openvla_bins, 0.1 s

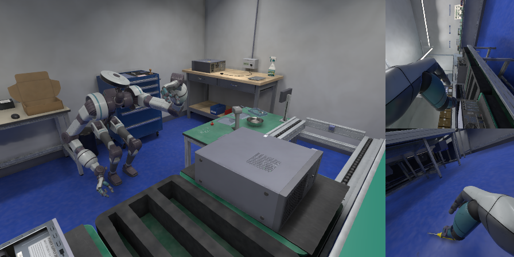R -747 583 1924, 74 67 1, -33 38 -86, 24, tips 21 27 153, 22 89 155, 9 54 93. L -119 -165 1307, 39 76 -52, 76 6 65, 24, tips 21 -27 153, 22 -89 155, 9 -54 93. Base. Camera 1496, -1 -91 -41

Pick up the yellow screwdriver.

128 130 128 128 128 128 52 128 128 128 128 128 128 128 128 128 128 128 128 128 128 128 51 128 128 128 128 128 128 128 128 128 128 128 128
